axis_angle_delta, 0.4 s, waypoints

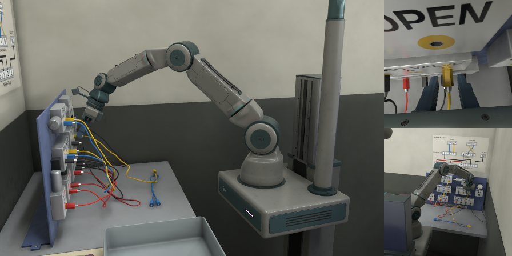R 643 -404 210, 49 -5 -87, -10 -100 0, 28. Base. Camera 649 1034 555, -30 -92 -23, -95 31 -1

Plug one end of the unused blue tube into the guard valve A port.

position: -5.4 1.9 6.3; rotation: -0.01 -0.02 1.00 6.0
base: 0.0 0.0 0.0
